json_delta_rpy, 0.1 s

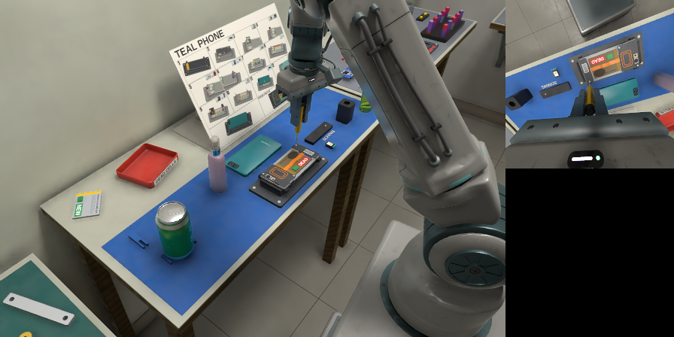R 436 -241 854, 0 1 -100, 34 94 1, 14. Base. Camera 120 431 1359, 41 -62 -67, -84 -55 0

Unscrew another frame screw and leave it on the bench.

{"arm": {"position": {"x": 0.6, "y": -0.6, "z": -1.6}, "rotation": {"roll": -0.1, "pitch": -0.3, "yaw": 1.7}, "grip": 0.00}}
